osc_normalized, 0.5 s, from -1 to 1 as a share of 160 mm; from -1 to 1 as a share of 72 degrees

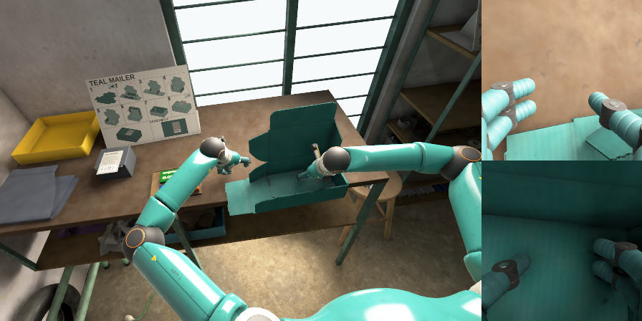R 603 -45 842, 52 3 -85, 17 -98 8, 59, tips 0 -39 145, 12 38 146, -12 37 146. L 665 221 868, 44 -27 -85, -9 -96 26, 50, tips 0 35 145, 12 -33 146, -12 -33 146. Base. Camera 31 228 1562, 69 -3 -72, -11 -99 -7

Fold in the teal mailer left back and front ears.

[0.000, 0.000, 0.000, 0.000, 0.000, 0.000, -0.09, 0.000, 0.002, 0.006, 0.000, 0.000, 0.000, 0.000, 0.010, 0.001, 0.007, -0.023, -0.003, 0.000, 0.000, 0.000, 0.21, 0.000, 0.000, 0.000, 0.000, 0.000, 0.000, 0.000, 0.000, 0.000, 0.000, 0.000, 0.000]
